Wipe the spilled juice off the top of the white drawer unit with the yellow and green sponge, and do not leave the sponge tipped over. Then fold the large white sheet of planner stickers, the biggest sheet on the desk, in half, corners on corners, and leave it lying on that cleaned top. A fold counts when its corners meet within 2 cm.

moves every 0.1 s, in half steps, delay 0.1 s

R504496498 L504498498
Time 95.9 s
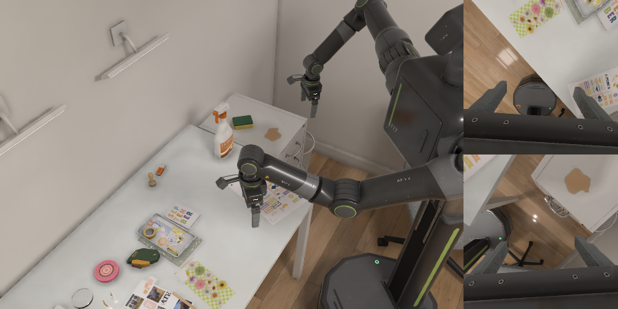C544 R577798624500600500480500598110e626688631 L508768463500600500480500598110e575739449

R495496503503504502500 L496490492499500504500
R482494513506508505500 L487478484500500510500
R464490525509514507500 L474460472499500520500
R447488534514522511500 L463444460499498527500
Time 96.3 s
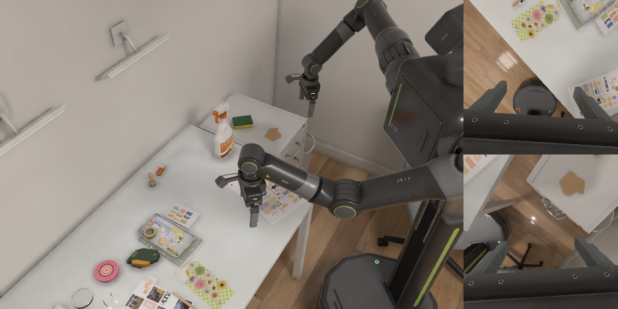C544 R574797626498600503484497599110e626688631 L506764461495600500480499598110e575739448

R439486541517526514500 L458430454496498530500
R438484543516526515500 L456422449495500532500
R439482541516528515500 L460416450494500533500
R442482538516530515500 L466414450494498533500
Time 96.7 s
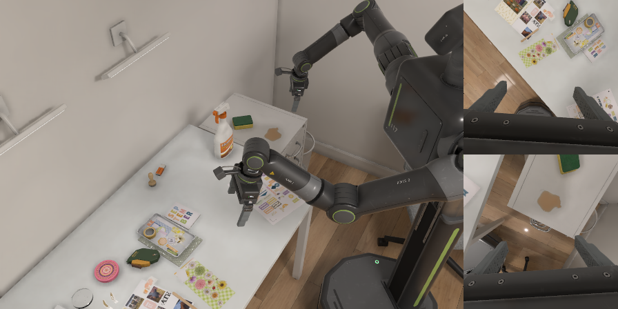C544 R560794635490598515505485599110e625695631 L496749451471596497480497598110e572737443

R446480536513530516500 L470412451493500535500
R450480534513528516500 L475410452493500535500
R452480531513530516500 L479406453493500535500
R453478527510530516500 L485404455491500534500
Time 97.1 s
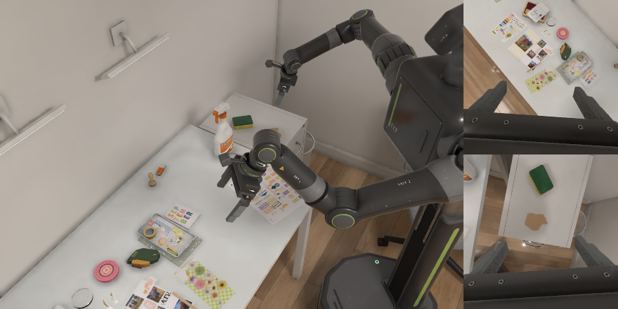C544 R547791644484595528529477593110e622704630 L489729441448585492480497598110e570734437

R454476525510530516500 L489406456491498531500
R458476523510530516500 L495412458492498529500
R460478522508530516500 L499426466493500525500
R461476520508530516500 L502444476493500518500
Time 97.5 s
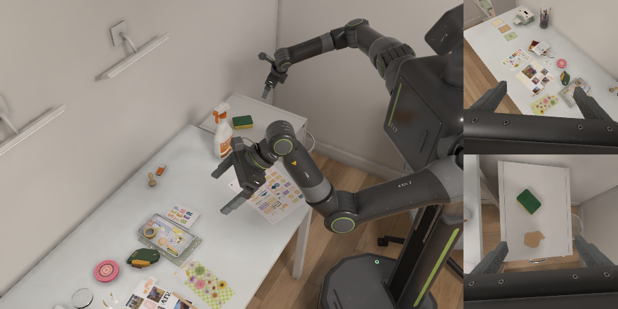C544 R536786649481590539553476581110e618712628 L486709431429570486480499598110e567731430

R463476517508530516500 L503468487496500512500
R465476515508532516500 L502488494
R467476512506532515500 L502498497
R468476508506530515500
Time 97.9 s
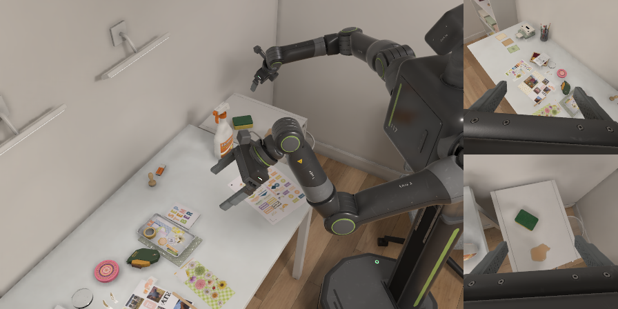C544 R528782654481586548573480565110e611718625 L486703429425564485480500598110e566730428

R468474505506530515500
R469474503506532515500
R472474503505532517500
R472474500505530517500
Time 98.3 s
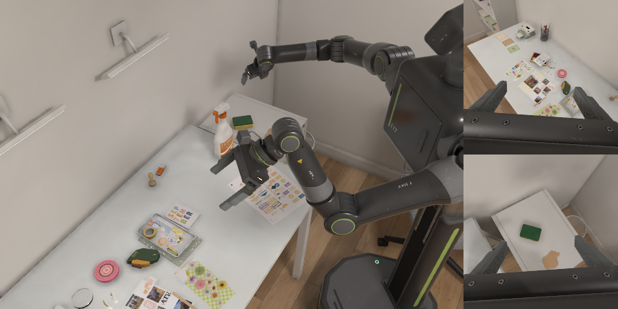C544 R520777655484582555589487544110e603724621 L486704429425564485480500598110e566730428

R473472499505530517500
R475474496503530515500
R481478495503524512500
R487484494504516508500
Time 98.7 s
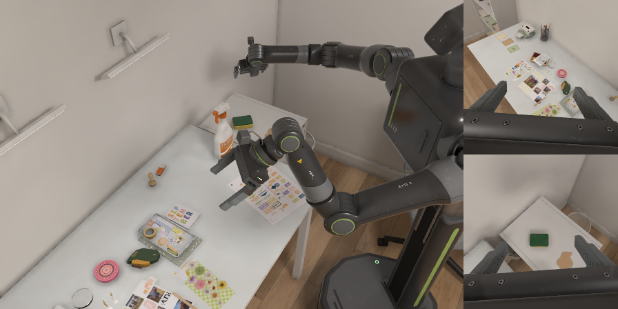C544 R514771655488579560597497523110e595727617 L486704429425564485480500598110e566730428

R494488498503510505500
R501494498
hold
hold
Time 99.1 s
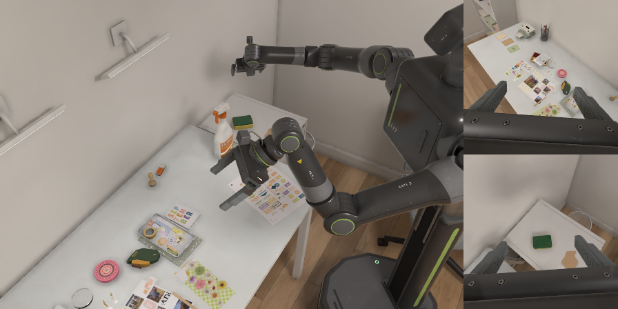C544 R512770655490578562599500516110e591729615 L486704429425564485480500598110e566730428

hold
hold
hold
R505494497 L507498495
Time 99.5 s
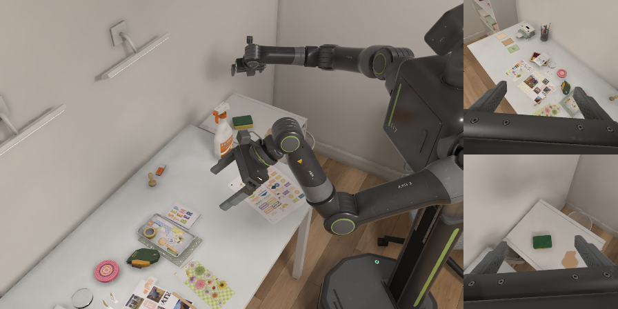C544 R512770655490578562599500516110e591729615 L486704429425564485480500598110e566730428

hold
hold
hold
hold
